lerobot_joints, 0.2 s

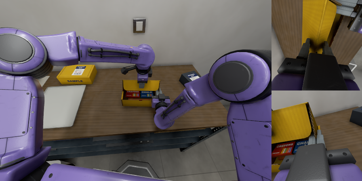R joints 133 -11 23 124 -8 92 -38, 552 -79 103, 99 10 -14, 10 -100 -1, 6. L joints 131 12 55 90 -40 -77 1, 542 26 168, 25 3 -97, -96 -10 -25, 41. Torso joints 717. Base. Head 7 49. Camera 126 9 580, 65 8 -76, 12 -99 0
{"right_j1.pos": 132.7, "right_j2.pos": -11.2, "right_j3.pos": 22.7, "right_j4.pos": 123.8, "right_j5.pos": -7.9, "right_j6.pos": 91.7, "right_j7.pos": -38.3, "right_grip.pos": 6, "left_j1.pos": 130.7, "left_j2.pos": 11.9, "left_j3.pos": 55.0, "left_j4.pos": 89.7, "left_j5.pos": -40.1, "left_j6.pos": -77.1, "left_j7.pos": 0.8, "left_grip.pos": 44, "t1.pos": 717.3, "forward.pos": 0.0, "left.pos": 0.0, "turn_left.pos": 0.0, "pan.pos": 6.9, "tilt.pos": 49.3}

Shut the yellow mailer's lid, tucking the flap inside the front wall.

{"right_j1.pos": 132.9, "right_j2.pos": -11.1, "right_j3.pos": 22.9, "right_j4.pos": 123.8, "right_j5.pos": -7.6, "right_j6.pos": 91.6, "right_j7.pos": -38.5, "right_grip.pos": 0, "left_j1.pos": 130.2, "left_j2.pos": 11.8, "left_j3.pos": 54.6, "left_j4.pos": 89.8, "left_j5.pos": -40.9, "left_j6.pos": -76.4, "left_j7.pos": 0.8, "left_grip.pos": 43, "t1.pos": 717.2, "forward.pos": -0.1, "left.pos": 0.0, "turn_left.pos": 0.0, "pan.pos": 6.9, "tilt.pos": 49.3}
